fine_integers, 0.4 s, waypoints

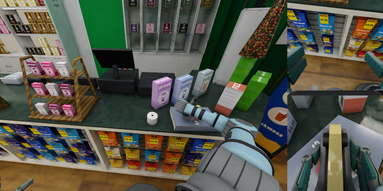R 279 -663 82, -7 -78 -62, -100 8 0, 58. L 528 232 72, 62 -53 -58, -62 -78 5, 120. Camera 89 -58 596, 63 -52 -58, -64 -77 0
27881,-66268,8239,15985,-17367,7755,5751,52781,23249,7188,23979,-7975,12012,12000

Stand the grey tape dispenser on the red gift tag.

27927,-66122,8310,16169,-17276,7832,7370,52717,23350,7211,23966,-7970,12025,12000
